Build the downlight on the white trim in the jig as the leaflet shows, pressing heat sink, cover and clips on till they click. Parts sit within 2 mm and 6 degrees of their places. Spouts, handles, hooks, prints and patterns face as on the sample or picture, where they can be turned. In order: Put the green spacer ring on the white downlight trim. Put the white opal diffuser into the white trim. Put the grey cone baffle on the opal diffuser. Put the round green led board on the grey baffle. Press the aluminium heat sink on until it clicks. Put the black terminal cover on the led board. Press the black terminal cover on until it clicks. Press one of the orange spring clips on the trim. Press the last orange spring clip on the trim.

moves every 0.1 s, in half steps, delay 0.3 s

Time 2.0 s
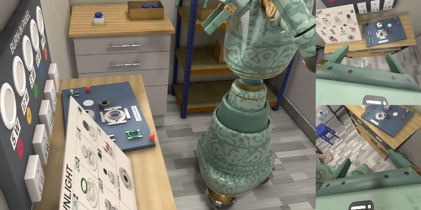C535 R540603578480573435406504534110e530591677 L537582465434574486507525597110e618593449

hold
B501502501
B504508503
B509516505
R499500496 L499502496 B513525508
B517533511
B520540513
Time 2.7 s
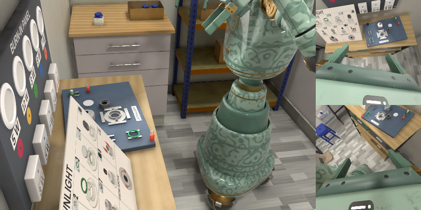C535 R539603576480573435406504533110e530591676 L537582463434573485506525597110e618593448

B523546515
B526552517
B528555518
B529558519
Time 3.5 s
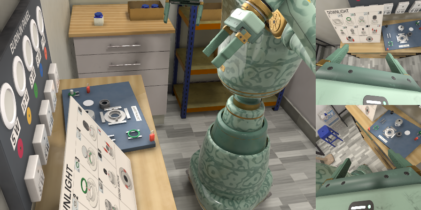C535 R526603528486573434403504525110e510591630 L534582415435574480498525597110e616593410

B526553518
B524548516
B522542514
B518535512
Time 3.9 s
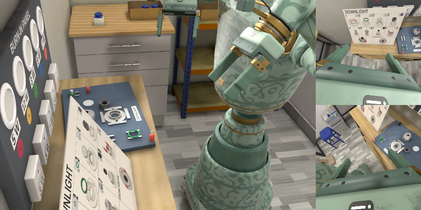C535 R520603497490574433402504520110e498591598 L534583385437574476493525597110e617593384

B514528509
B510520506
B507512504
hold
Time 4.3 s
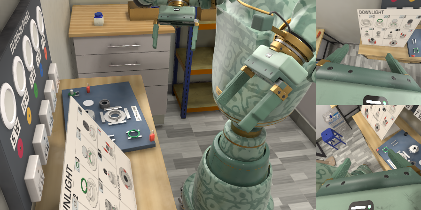C535 R517603475492574433401504516110e490591574 L536583363438574474489524596110e618593365

hold
hold
hold
hold
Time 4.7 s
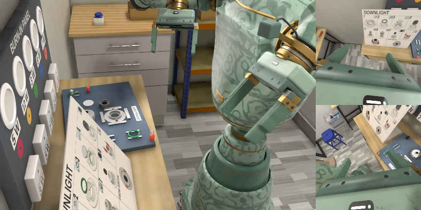C535 R517603470493574433401504515110e488591566 L536582358438574473488525596110e619593359

hold
hold
hold
hold
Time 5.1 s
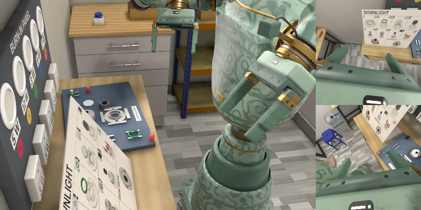C535 R517603470493574433401504515110e488591566 L536582358438574473488525596110e619593359

R492514497500506500460
R482532492500514500460
R468556485501526501460
R459576481501534501470
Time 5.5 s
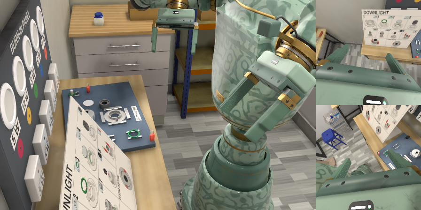C535 R517603470493573433401504515110e488591566 L536582359438574473488525596110e619593359

R453584477501538501500
R452586479500540503500e512562471
R449588479501540504500e515564468
R450588480500540503500e517562468
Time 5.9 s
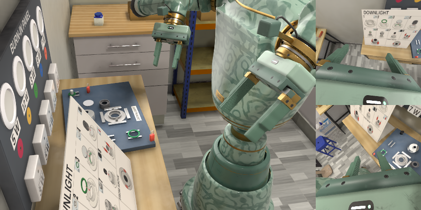C535 R510616467480574436406504534050e489597564 L536582359438574473488525596110e619593359

R453586480501540501500e519556467
R452588482501542501500
R452586482501540504500
R454586482501540504500
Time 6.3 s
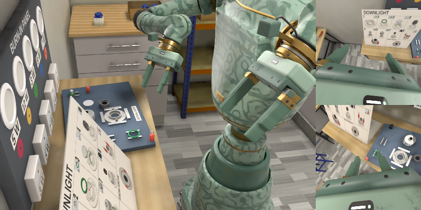C535 R499634462461574444419502559050e492610558 L536582359438574473488525596110e619593359

R456582483500538503500
R460572485501534501500
R472554490501524501500
R483534493500516500500
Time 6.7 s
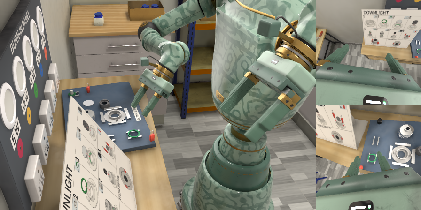C535 R489652457446573458439500579050e496620550 L536582359438574473488525596110e619593359

R492516497499508501500
hold
R500500500500500500500
hold
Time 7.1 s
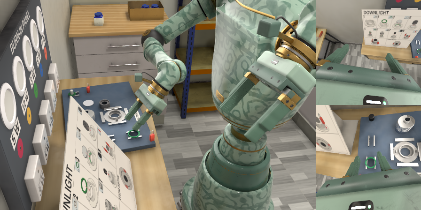C535 R484662455440573468453500588050e500626544 L536582359438574473488525596110e619593359

hold
R504506502
R507514505
R508524506
R505530503
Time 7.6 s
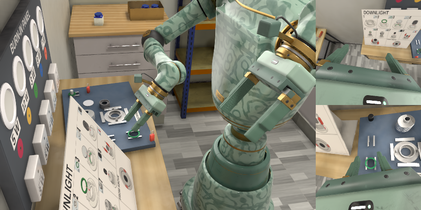C535 R484662455440573468453500588050e501626543 L536582359438574473488525596110e619593359

R504534502
R501530501
R501520501
R501510501
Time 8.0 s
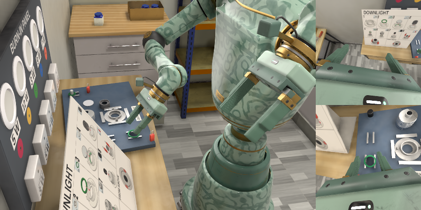C535 R485667456440573468453500588050e502628544 L536582359438574473488525596110e619593359

R500504500
hold
hold
R501500501500500500488
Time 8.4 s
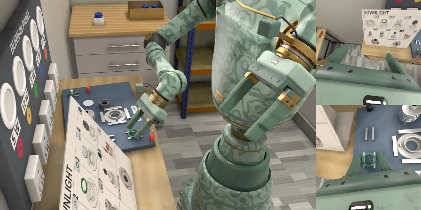C535 R485672456440573468453500588050e503629544 L536582359438574473488525596110e619593359

hold
hold
hold
R499496501
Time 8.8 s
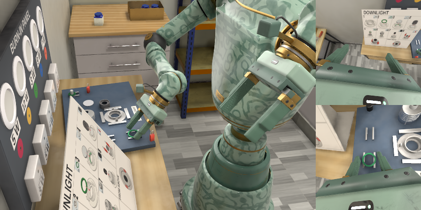C535 R485672456440573468453500588048e503629544 L536582359438574473488525596110e619593359

R497484505500498500500
R491472514500496500500
R474476537500490500500
R457486560500482500500
R446494578500478500500
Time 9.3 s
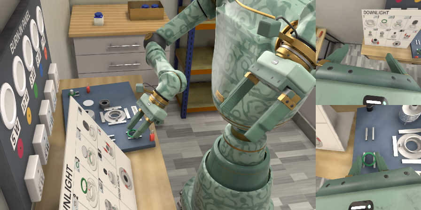C535 R485671456440573468452500588039e502629545 L536582359438574473488525596110e619593359

R444498582500478500500
R450500574500480500500
R457500563500482500500
R469500546500486500500
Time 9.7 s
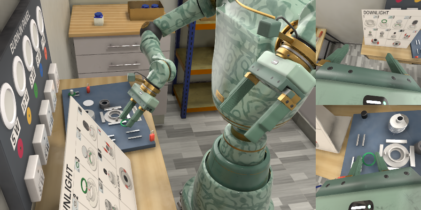C535 R477668467444573461443500582039e498622560 L536582359438574473488525596110e619593359

R478498530499492501500
R489500515
hold
R501500501
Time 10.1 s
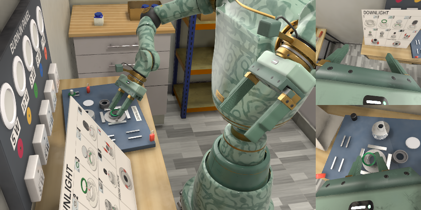C535 R468668480449573454433500574039e498614576 L536582359438574473488525596110e619593359

hold
hold
R503502500
R503504500
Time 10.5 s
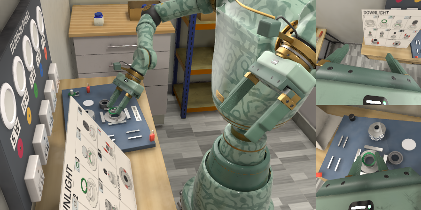C535 R466668482449573453432500573039e499613578 L536582359438574473488525596110e619593359

R503506500501500499500
R503508500
R503508500
R503508500
R501506501
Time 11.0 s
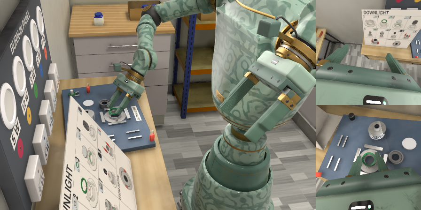C535 R467669482450573454432500573039e499613578 L536582359438574473488525596110e619593359

R500504500500500500509
hold
hold
hold
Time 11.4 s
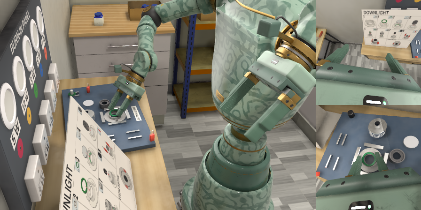C535 R467670482450573454432500573039e499614578 L536582359438574473488525596110e619593359

hold
hold
hold
R497482503
R490468509499504501500
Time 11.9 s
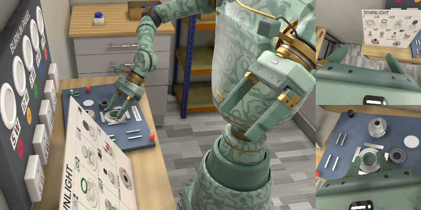C535 R467671482450573454432500573048e499614578 L536582359438574473488525596110e619593359

R461470529499516501500
R435484547500528500509
R417496560500534500500
R414502563499536501500
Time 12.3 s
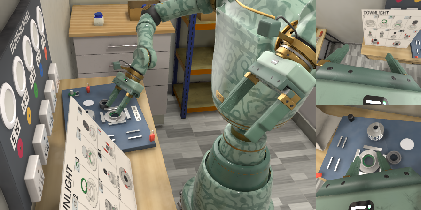C535 R466667483449573454434500575048e499612579 L536582359438574473488525596110e619593359

R420506560499534501500
R432504553499530501500
R451504538501522501500
R466502525501516501500
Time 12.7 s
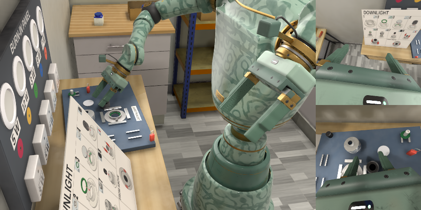C535 R448666495439572468454501589057e499610581 L536582359438574473488525596110e619593359

R484500512
hold
hold
hold
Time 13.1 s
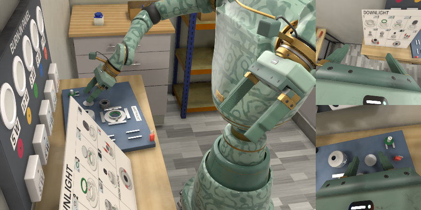C535 R438667502435572477467500594057e499610581 L536582359438574473488525596110e619593359

R500504500
R500510500
R501518499
R501522499
R500522500
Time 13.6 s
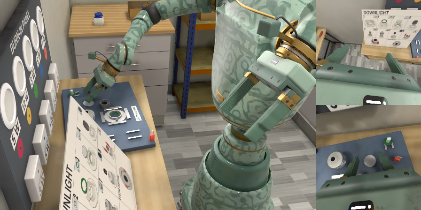C535 R438667502435572477467500595057e499611581 L536582359438574473488525596110e619593359

R500520500
R501514499
R501508499
R501502501500502500500
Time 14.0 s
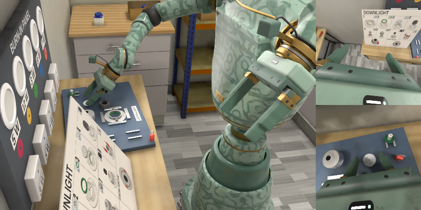C535 R438672502435572477467500595057e499612580 L536582359438574473488525596110e619593359

hold
hold
hold
R499500501500500500480
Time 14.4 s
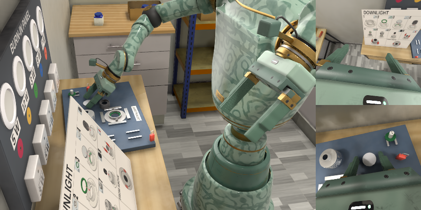C535 R438674502434572477468500595057e499614579 L536582359438574473488525596110e619593359

hold
hold
hold
R503492500
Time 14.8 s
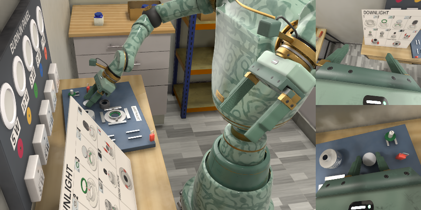C535 R438674502434572477468501595040e499614579 L536582359438574473488525596110e619593359

R504478499500498500500
R513464488500492500500
R534456472500484500500
R555462459500478500500
R570474449500470500500
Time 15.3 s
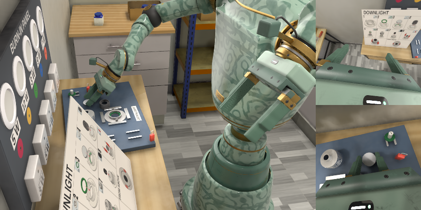C535 R439672502434572477468500595040e499613580 L536582359438574473488525596110e619593359

R579482441500466500500
R581486441500466500500
R575496446500468500500
R562510455500474500500
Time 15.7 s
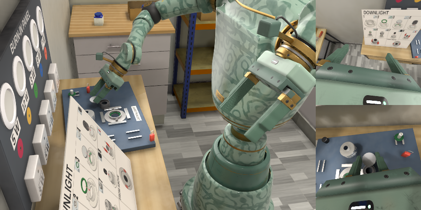C535 R449665494439572468454500589040e499610581 L536582359438574473488525596110e619593359

R543520470499482499500
R522526486499490499500
R507522496
hold
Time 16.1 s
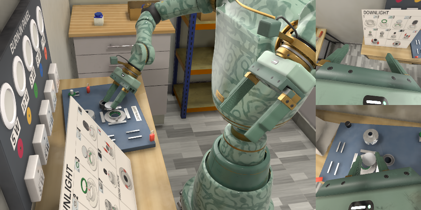C535 R464664484447572455435500576040e498611580 L536582359438574473488525596110e619593359

hold
R500498500
hold
hold
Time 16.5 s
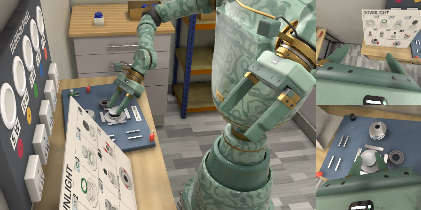C535 R467668482450572452432501573040e499614579 L536582359438574473488525596110e619593359

R500500500
R500502500
R500506500
R501508501
R501508501
R501506501
R500506500
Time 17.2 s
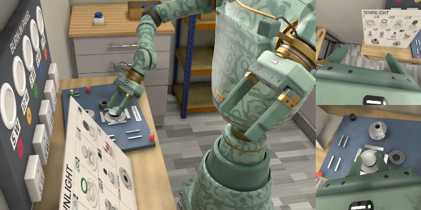C535 R467669481450572452432501573040e499614579 L536582359438574473488525596110e619593359

R500504500500500500508
hold
hold
hold
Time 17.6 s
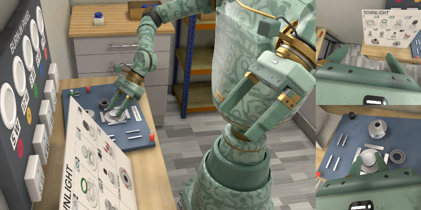C535 R467670482450572452432501573040e500615579 L536582359438574473488525596110e619593359

R495484510500504500500
R488472519500512500500
R472468538501524499500
R460474554501532499508
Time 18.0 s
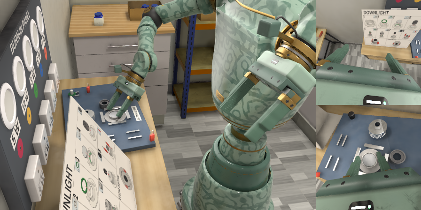C535 R467670482450572452432501573048e500615578 L536582359438574473488525596110e619593359

R455476561501536499500
R458482556501534499500
R471498539501524499500
R483512523501514499500
